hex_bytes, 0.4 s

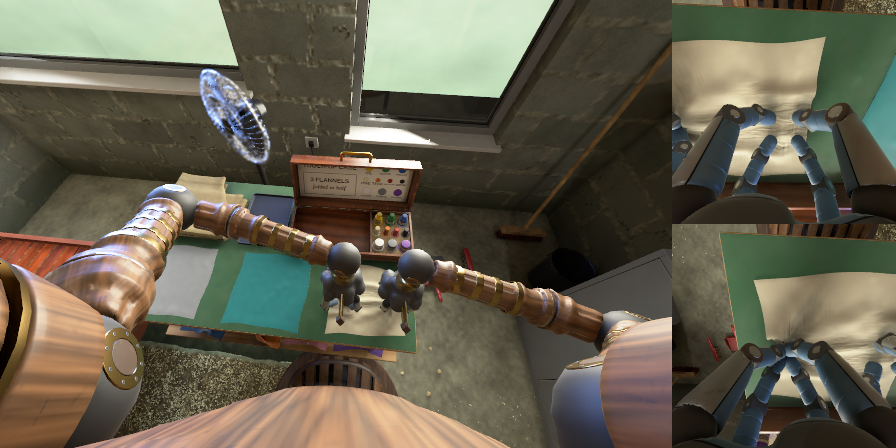R 184 846 239, 0 100 0, -66 0 75, 2, tips 0 -7 178, 11 1 179, -2 15 177, -8 3 177. L 18 849 258, 0 100 0, -75 0 -66, 39, tips 0 30 178, 29 0 177, 0 -29 178, -29 0 178. Camera 1708, 0 85 53, 100 0 0

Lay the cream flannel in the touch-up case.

800800800800800800FFF80080080080080080080080080080080080082D7E4807800800800FFF80071979A6D68027687FE92775A92F80175B
